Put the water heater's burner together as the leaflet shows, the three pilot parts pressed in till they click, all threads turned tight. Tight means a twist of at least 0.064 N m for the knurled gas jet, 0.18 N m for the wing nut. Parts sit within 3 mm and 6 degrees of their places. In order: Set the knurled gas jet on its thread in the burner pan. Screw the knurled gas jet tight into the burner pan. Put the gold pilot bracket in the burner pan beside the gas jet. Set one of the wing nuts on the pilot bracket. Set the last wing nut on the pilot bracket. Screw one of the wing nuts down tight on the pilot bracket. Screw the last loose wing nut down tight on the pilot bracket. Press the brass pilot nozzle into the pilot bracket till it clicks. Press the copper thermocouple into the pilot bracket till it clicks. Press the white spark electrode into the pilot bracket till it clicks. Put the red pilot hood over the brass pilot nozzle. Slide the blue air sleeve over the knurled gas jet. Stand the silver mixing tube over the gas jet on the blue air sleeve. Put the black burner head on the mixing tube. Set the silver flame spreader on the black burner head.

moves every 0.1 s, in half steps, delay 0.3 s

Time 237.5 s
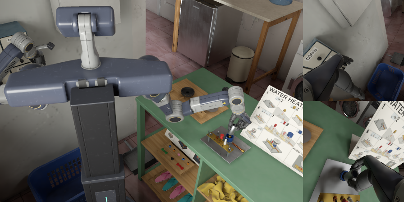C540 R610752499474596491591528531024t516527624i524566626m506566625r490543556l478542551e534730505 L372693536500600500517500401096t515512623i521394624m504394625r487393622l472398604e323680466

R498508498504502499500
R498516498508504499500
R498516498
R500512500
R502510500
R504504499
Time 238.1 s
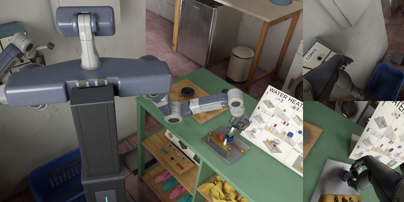C540 R609754499474597495592526530024t516527624i524566626m506566625r490543556l478542551e532731504 L372693536500600500517500401096t515512623i521394624m504394625r487393622l472398604e323680466

R504502499
R504502499502500498500
R497502496504500489500
R491500495507500479500
R489500496508500474500e449526488
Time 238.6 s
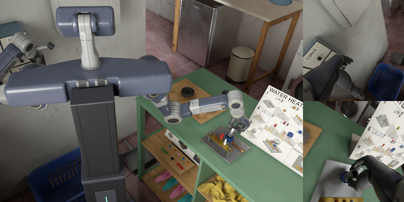C540 R610756500474597495592526530024t516527624i524566626m506566625r490543556l478542551e532731504 L372693536500600500517500401096t515512623i521394624m504394625r487393622l472398604e323680466

R489500494508500476500
R491502495507500481500
R495504495506500487500
R495504495505500491500
R493502497503500491500
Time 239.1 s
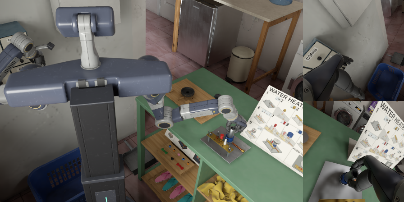C540 R609757499493600501595506531024t516527624i524566626m506566625r490543556l478542551e522736501 L371693536500600500517500401096t515512623i521394624m504394625r487393622l472398604e323680466

hold
R497500496
R497502496
R499504496
R502504498
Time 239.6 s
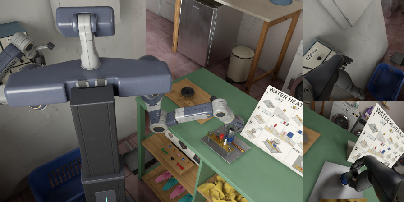C540 R607757499501600504595498531024t516527624i524566626m506566625r490543556l478542551e515739497 L371693536500600500517500401096t515512623i521394624m504394625r487393622l472398604e323680466

R500506498
R500508498
R500508498
hold
hold
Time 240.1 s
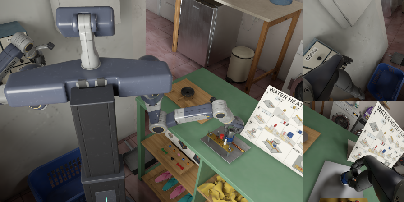C540 R607759499500600503595498531024t516527624i524566626m506566625r490543556l478542551e514740496 L372693536500600500517500401096t515512623i521394624m504394625r487393622l472398604e323680466

hold
Rt500506499i499496499m500497499
Rt500501500i500499500m500499500
Rt500499500i500502500m500502500
Rt500498500i500503500m500503500
Rt500497500i500504500m500504500
Rt500493500i500509500m500507500r500499502l500499501
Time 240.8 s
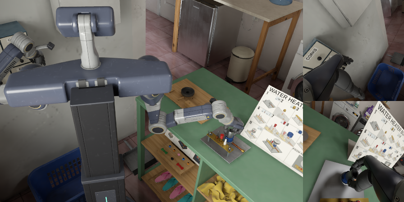C540 R607760499500600504595498531026t515526625i524566626m506566625r490543556l478542551e514740496 L372693536500600500517500401096t515512623i521394624m504394625r487393622l472398604e323680466

Rt500494500i500507500r500497503l501497503
Rr500498506l500498505
Rm500502500r500499504l500499503
Rl500500502
R500490498r500501504l500501503
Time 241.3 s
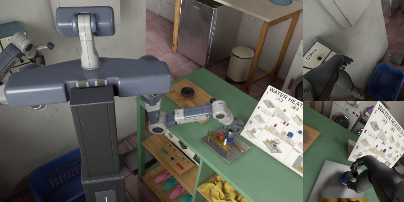C540 R607760499501600504595498531041t515519624i524575626m507574625r490541558l479539553e514740496 L372693536500600500517500401096t515512623i521394624m504394625r487393622l472398604e323680466

R500476498
R499460504
R492446515r500500502l501500501
R482448539t500492500i500508500m500508500r500499501
R470464572500498500500t500484500i500516500m500516500l500499501
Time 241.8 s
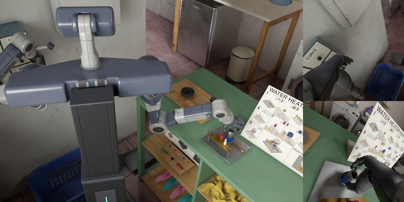C540 R607756499501600504595498532042t515518624i524575626m507575625r490541564l478540558e516739497 L372693536500600500517500401096t515512623i521394624m504394625r487393622l472398604e323680466

R459482592t500477500i500523500m500523500l500499501
R455490597500498500500t500478499i499519500m500522500
R457496596500498502500
R459500596498496502500i500506499
R459502596
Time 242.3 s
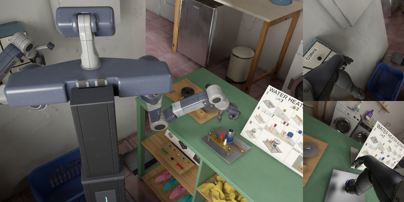C540 R600747516501600503595498532080t515500625i524595626m507594626r490540566l478539559e512739499 L372693536500600500517500401096t515512623i521394624m504394625r487393622l472398604e323680466

R457502596500496500500
R458504598500496500500
R458506598498496500500
R457508596
R457510596500496500500
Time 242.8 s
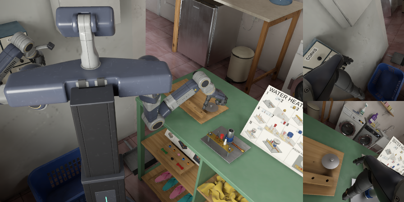C540 R588747543500600502594499535096t515490624i524603625m507604625r490540566l479539559e507739503 L372693536500600500517500401096t515512623i521394624m504394625r487393622l472398604e323680466

R459512594500496500500
R459514594
R457516596500498500500
R457518594500496500500
R462520588
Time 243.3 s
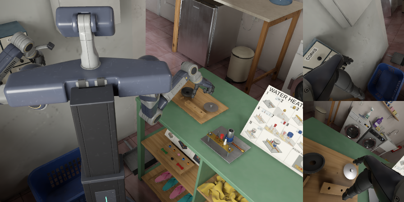C540 R576750570500600501593500538096t515490624i524603625m507604625r490540566l479539559e505735511 L371693536500600500517500401096t515512623i521394624m504394625r487393622l472398604e323680466

R468522576500498500500
R475524557
R483524533
R492518515
hold
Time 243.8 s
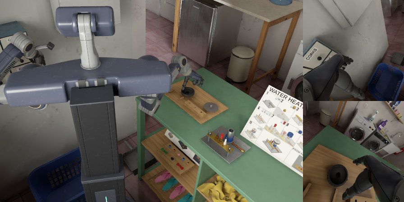C540 R566755592500600500592500540096t515490624i524603625m507604625r490540566l479539559e504731519 L371693536500600500517500401096t515512623i521394624m504394625r487393622l472398604e323680466

hold
hold
hold
R500516498
R500532498
R500538498
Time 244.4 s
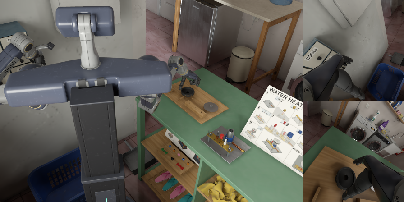C540 R564759597500600500592500540096t515490624i524603625m507604625r490540566l479539559e503730520 L371693536500600500517500401096t515512623i521394624m504394625r487393622l472398604e323680466

R502536498
R502528498
R502516498
R500508498
hold
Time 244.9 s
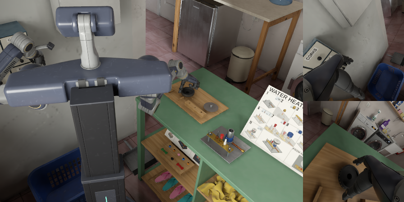C540 R564767597500600500592500540096t515490624i524603625m507604625r490540566l479539559e503731518 L371693536500600500517500401096t515512623i521394624m504394625r487393622l472398604e323680466

hold
Rt500506501i500497500m500496500
Rt500507501i500496500m500495500
Ri500497500
Rt500504500i500503499m500495500
